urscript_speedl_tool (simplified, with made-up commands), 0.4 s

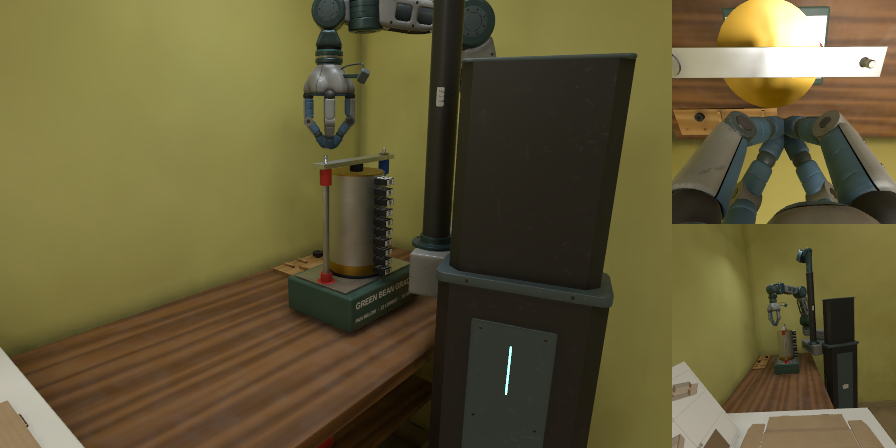R -15 94 1066, 0 100 0, -100 0 -4, 2, tips 0 -10 158, 11 0 158, 0 11 158, -11 0 158. Base. Camera 478, 0 26 97, 100 0 0

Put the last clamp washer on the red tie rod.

speedl(in_tool([0.204, 0.019, -0.060, 0.00, 0.00, 0.00]), a=5)
rq_move(255)
set_thumb([0.000, 0.000, 0.000])
set_index([0.000, 0.000, 0.000])
set_middle([0.000, 0.000, 0.000])
set_ring([0.000, 0.000, 0.000])
set_base([0.000, 0.000, 0.000])
